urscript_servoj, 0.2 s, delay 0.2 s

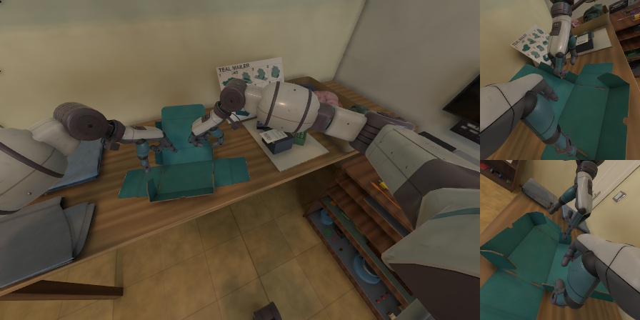R joints 89 49 -63 108 77 -61 -19, 719 -116 118, 12 -3 -99, 36 93 1, 20, tips 24 30 133, 25 86 135, 9 55 93. L joints 95 45 -68 106 79 -62 -2, 711 69 132, -6 -2 -100, -52 85 1, 73, tips 22 8 153, 22 -118 156, 8 -55 93. Torso joints 403. Base. Camera 218 -33 591, 59 -27 -76, -42 -91 0
servoj([1.5554, 0.8552, -1.0986, 1.8804, 1.3464, -1.0589, -0.3371]) # right
rq_move(213) # right
set_thumb([0.024, 0.030, 0.133]) # right
set_index([0.025, 0.086, 0.135]) # right
set_middle([0.009, 0.055, 0.093]) # right
servoj([1.6539, 0.7926, -1.1910, 1.8518, 1.3788, -1.0777, -0.0333]) # left
rq_move(98) # left
set_thumb([0.022, 0.008, 0.153]) # left
set_index([0.022, -0.118, 0.156]) # left
set_middle([0.008, -0.055, 0.093]) # left
set_torso([0.403])
set_base([0.000, 0.000, 0.0000])

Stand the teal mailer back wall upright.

servoj([1.5515, 0.8653, -1.0919, 1.8267, 1.4041, -1.0523, -0.5110]) # right
rq_move(212) # right
set_index([0.025, 0.086, 0.134]) # right
set_middle([0.009, 0.054, 0.093]) # right
servoj([1.5873, 0.7581, -1.2428, 1.8544, 1.2617, -0.9994, -0.0654]) # left
rq_move(97) # left
set_thumb([0.022, 0.007, 0.153]) # left
set_index([0.022, -0.123, 0.154]) # left
set_middle([0.008, -0.054, 0.093]) # left
set_base([0.000, 0.000, 0.0001])
